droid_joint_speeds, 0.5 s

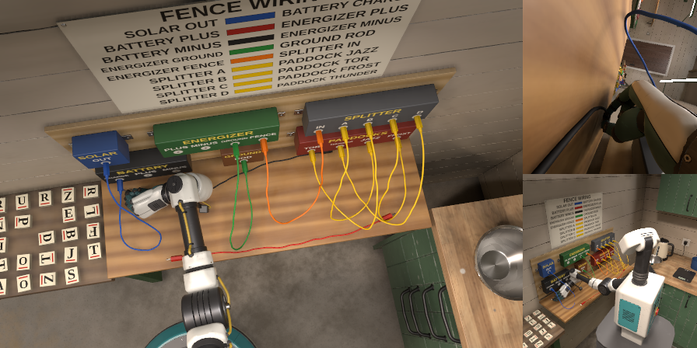R joints 46 5 47 69 -84 -152, 637 -83 10, 67 51 -53, -59 81 2, 1, tips 14 36 124, 15 61 126, 7 44 70, -10 40 62, -21 39 56. Torso joints 428. Base. Camera 244 -340 1293, 26 -8 -96, -29 -96 0

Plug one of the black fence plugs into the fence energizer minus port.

[-0.19, 0.09, 0.32, 0.07, -0.03, 0.13, 1.00, 0.000, 0.000, 0.000, 0.000, 0.000, 0.000, 0.000, 0.000, -0.009, 0.000, 0.001, -0.006, -0.001, 0.002, -0.005, 0.000, 0.000, 0.000, 0.000]
